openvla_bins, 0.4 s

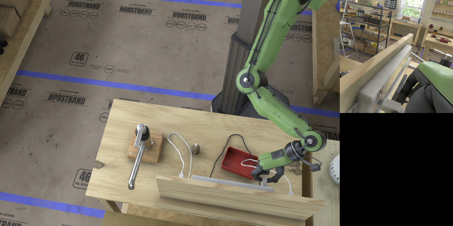R 318 234 1208, -14 78 61, -99 -14 -5, 5, tips 19 33 106, 18 60 108, 7 45 63, -10 43 55. Base. Camera 1393, -4 -48 -88

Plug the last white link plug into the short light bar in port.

128 130 127 129 132 129 1 128 130 127 128 126 127 128 128 128 128 128 128 128 128 128
